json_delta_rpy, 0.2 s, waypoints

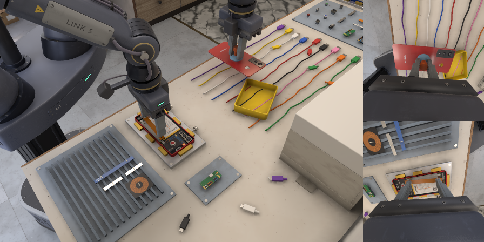R 471 -61 848, 0 0 -100, -84 55 0, 66. L 592 235 879, 0 0 -100, 89 -46 0, 18. Camera 738 -456 1372, -29 60 -75, 92 39 -5

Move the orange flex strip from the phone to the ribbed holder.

{"right": {"position": {"x": -9.2, "y": -21.3, "z": 0.0}, "rotation": {"roll": -0.1, "pitch": 0.1, "yaw": -14.4}, "grip": 0.55}, "left": {"position": {"x": -0.2, "y": 0.0, "z": -0.4}, "rotation": {"roll": 0.1, "pitch": 0.1, "yaw": -0.6}, "grip": 0.00}}
